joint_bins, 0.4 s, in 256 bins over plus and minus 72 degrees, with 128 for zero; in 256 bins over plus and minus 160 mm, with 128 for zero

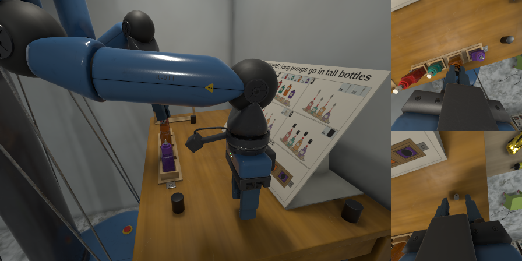R joints 13 8 75 0 -83 -7, 468 -303 38, 0 0 -100, -10 -100 0, 41. L joints -48 -4 108 -3 -95 19, 332 -45 149, 14 -8 -99, -48 -88 0, 12. Torso joints 783. Base. Camera 341 -562 315, 14 91 -40, 98 -18 -5

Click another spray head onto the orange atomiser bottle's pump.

128 128 127 128 128 128 111 128 128 125 128 130 128 0 128 128 128 128
